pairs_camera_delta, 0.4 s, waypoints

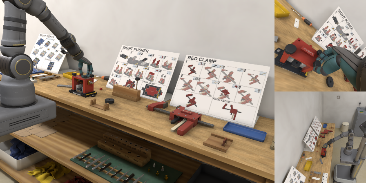R -287 -88 1294, -7 96 28, 75 -13 65, 16, tips 12 24 104, 20 53 105, 5 54 105. Base. Camera 422, 7 -96 -28

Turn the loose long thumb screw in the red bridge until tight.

position x=+1 y=-1 z=+0 rotation rx=-3.1 ry=+44.0 rz=+12.8 grip=-15 thumb thumb_x=+3 thumb_y=+17 thumb_z=-5 index index_x=-1 index_y=-7 index_z=-2 middle middle_x=+0 middle_y=-8 middle_z=-3 | base forward=+0 left=+0 turn_left=+0.0
